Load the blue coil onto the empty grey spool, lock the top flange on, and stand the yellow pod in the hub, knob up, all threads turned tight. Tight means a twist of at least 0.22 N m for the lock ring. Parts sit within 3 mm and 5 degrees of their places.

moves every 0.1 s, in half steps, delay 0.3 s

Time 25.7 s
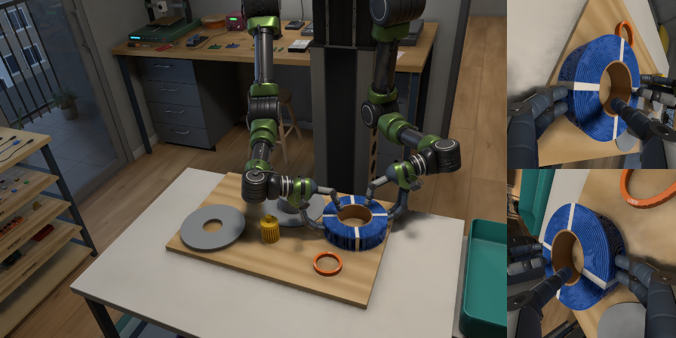C534 R531700477567573488426563475056t500466645i512538647m488539647e491660564 L566701481438573472422437508055t500534645i512461647m488462647e589677577

R495432525499504493500i500480497m500478497 L469432516500510506500i500522497m500521497
R481424540498510494500i500479497m500477497 L455424525500514506500i500524497m500522497
R466422553498516494500i500478496m500475496 L442422531497520505500i500525496m500523496
R454430563499520496500i500477496m500474496 L428428535498524507500i500526496m500524496
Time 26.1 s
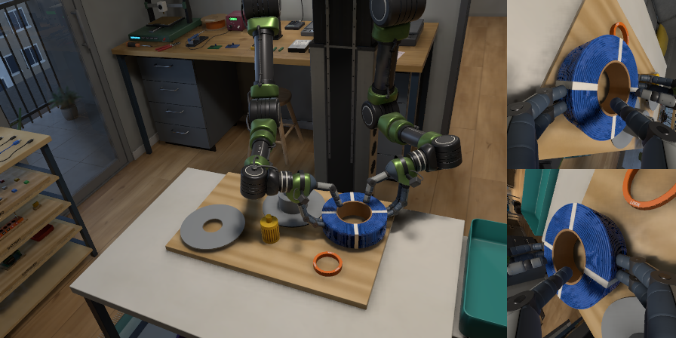C534 R530694478567573487426563476057t500466645i512539648m488540648e490662567 L565694481437574474423437509057t500534645i512460647m488460647e589677577

R445440574500522494500i500476495m500473495 L417440539498528507500i500526495m500524495
R440454580499524493500i500476495m500473495 L410454545500532506500i500527495m500524495
R436470586499528493500i500476494m500472494 L403470549500534506500i500527494m500525495
R433482588499528493500i500476494 L398482553500536506500i500527494m500525495
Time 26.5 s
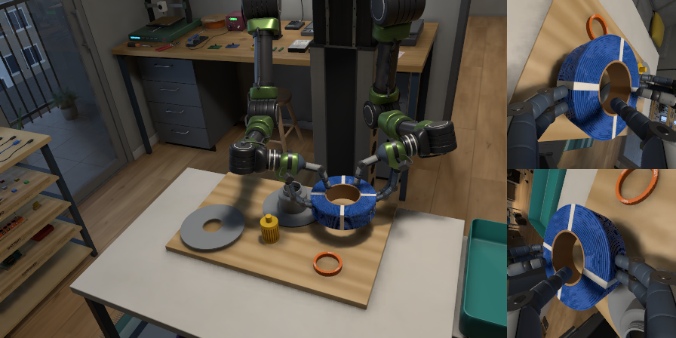C534 R521683487564574479423562485056t500466645i512538647m488539648e489669579 L556683486435574481424437517055t500534645i512462647m488462647e590677576

R433492588498530494500i500475494m500472494 L395492556501536507500i500528494
R436496586498528494500 L396496554501536507500m500526494
R441500582498528494500i500475494m500472493 L398500553501534507500i500529493m500526494
R449502570496524493500m500471493 L407502548501530507500m500527494
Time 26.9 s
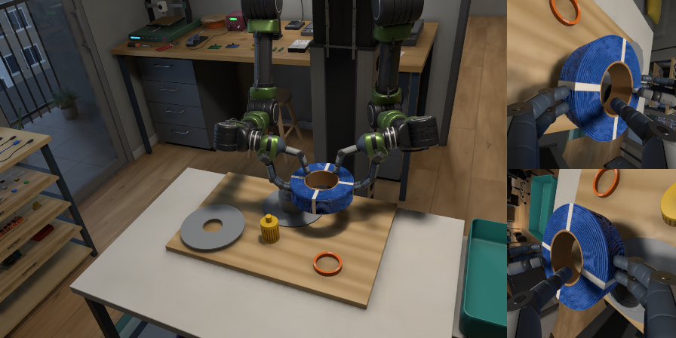C534 R507679500560574468422562498054t500466645i512536646m488537647e488675596 L542679494433574492428438530053t500534645i512463647m488464647e593677575

R461504557496520493500i500475494m500471493 L420502542501526507500i500530493m500527494
R475504542496514493500i500474494m500470493 L435502535502520509500
R489502528498510494500 L451502526502516509500i500530492m500528493
R502502514 L464502520i500531492
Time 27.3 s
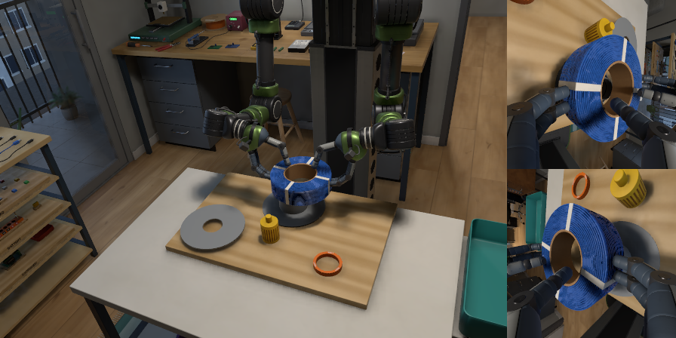C534 R495679513554574459422562511053t500466645i512535646m488536647e491677609 L529679501433574503433438541053t500534645i512464647m488464647e594678572

R511500504i500473494m500469492 Lm500528493
Li500531492m500528493
Rm500468492
R517500496i500472494 Lm500528493
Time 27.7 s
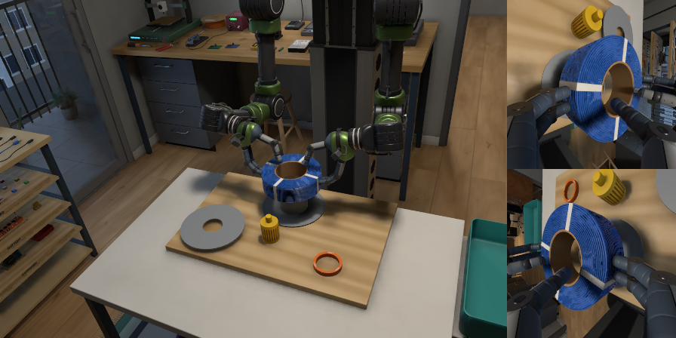C534 R491679517551574457423562515053t500466645i512535646m488536647e493678613 L524679503433574507436438545052t500534645i512465646m488465646e594678570

Rm500467492 Li500532492
Rm500467491 Lm500529493
R519504494i500472493 L483504511
R519512494m500467491 L483510511i500532492m500529493
R519522494 L483522511
R520532496 L485532513i500532492m500529493
R520540496 L485542513
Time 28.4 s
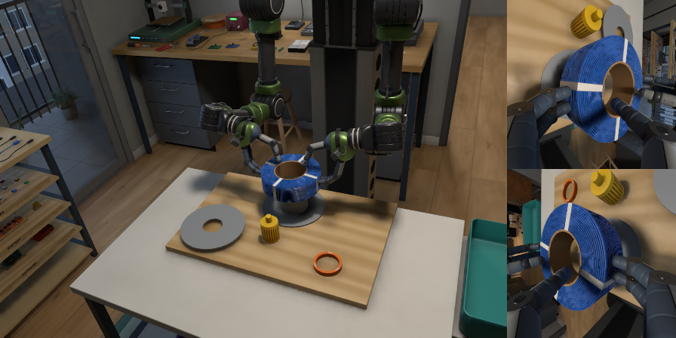C534 R491680517551575457423562516052t500466645i512534646m488535647e493678613 L524680503433574506435438545051t500534645i512466646m488466646e594678570

R522546495i500472493m500466490 L485546510i500533491
R520552493i500471493 L485552510
R520556493 L483556511m500529493
R519558494m500466490 L485558513
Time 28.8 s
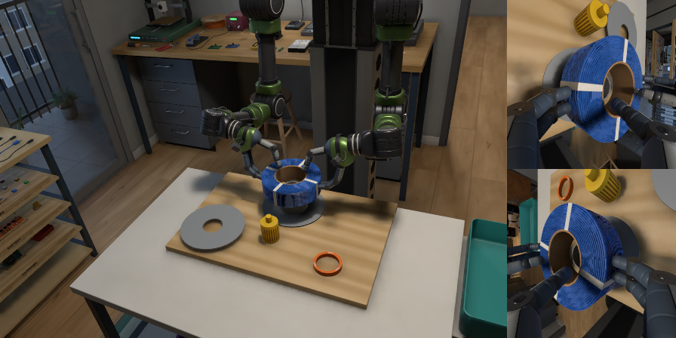C534 R491686517551575457423562516052t500466645i512534646m488535647e494678615 L524686503433574506436438545050t500534645i512466647m488467646e595678572

R520558496 L483558514
R520550496m500465490 L483550511
R522542495 L483542511
R520528493 L483528511
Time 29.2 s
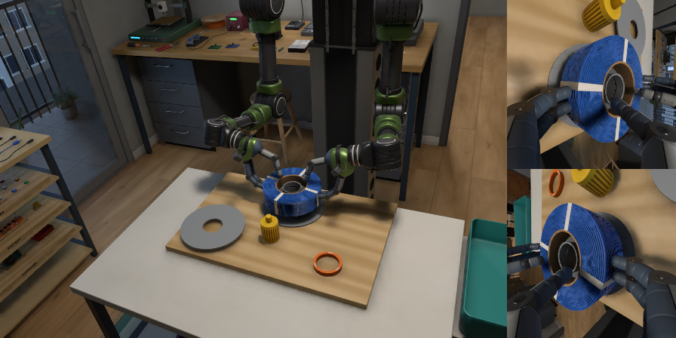C534 R491695517551574457423562516051t500466645i512534646m488534647e495678616 L524695503433574506435438545050t500534645i512466647m488467646e595677574

R520516493 L483518511
R520508493 Li500533491
hold
hold
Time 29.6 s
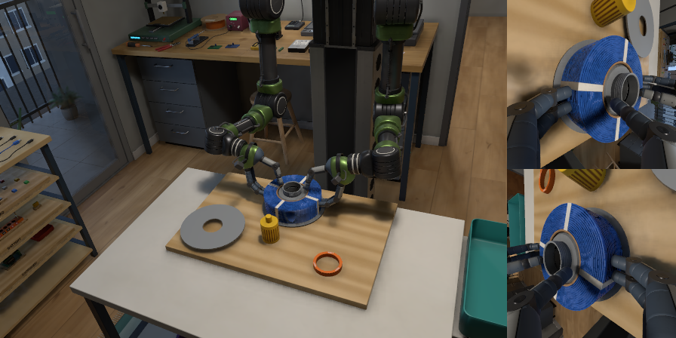C534 R491700517551575457423562516051t500466645i512533646m488534647e495678617 L524700502433574506435438545050t500534645i512466647m488467646e595677574

Ri500473494
Ri500474494
Li500531491m500527493
R522502495m500468490
R517502496i500475494 L486504512
R510502499 L494504508m500526493
R498502504m500469490 L505502503i500530491
R491494508i500477495 L513494500m500524494
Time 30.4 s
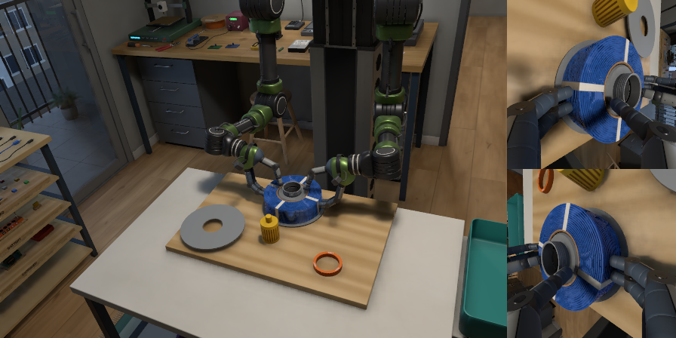C534 R490701517550575457422561516049t500466645i512531646m488532646e495678617 L524701502434575506435439545049t500534645i512468647m488468646e595677574

R482482510i500481495m500474491 L520480496i500525492m500521495
R479464510i500487496m500480493 L519464494i500520493m500515496
R475444508498500494500i500494498m500488496 L511444491501504504500i500512496m500508498
R463434503500502494500i500506502m500498500 L493434485504504502500i500502499m500499500
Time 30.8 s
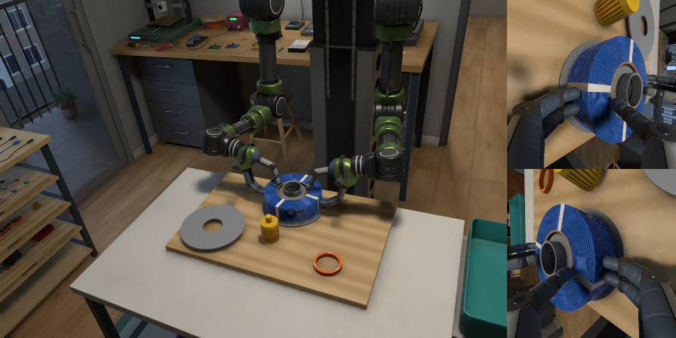C534 R488700518552573456424563514035t500466645i512518645m488518643e495678616 L527700502432573507437437545035t500534645i512482644m488481644e595677574

R446434496503504495500i500518504m500516505 L468434478506506500500i500482506m500487503
R426444487506506495500i500519504m500523507 L437444470509508498500i500476506m500481504
R407462480509508495500i500515502m500522505 L409460462510510497500i500479505m500482503
R394476475510510494500 L391476456513510497500i500488502m500488502
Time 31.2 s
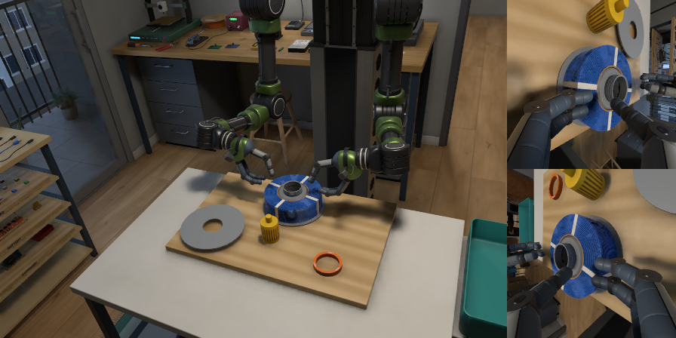C534 R484691519554572456425565514029t500466645i512515644m488508640e493678615 L528692500431572509438436545027t500534645i512492640m488488643e594678571

R390488473512510492500m500507501 L383488455513510497500
R389494471512510492500 L380494455513510497500
R390498473512510492500 L377498455512510495500
R390500473510512494500 L377498455512510495500i500499500
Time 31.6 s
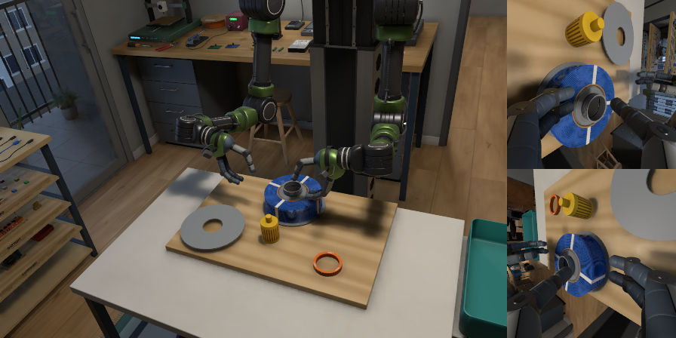C534 R468685516554572457428566521049t500466645i512532646m488531646e485676606 L513685493434573518440434545048t500534645i512469647m488469646e590678557

R389500471510512494500 L377500455512510495500
R389500471509512492500 L379500456512510495500
R392502472509512492500 L380502455512510495500
R401512474509510492500 L390512460510510497500
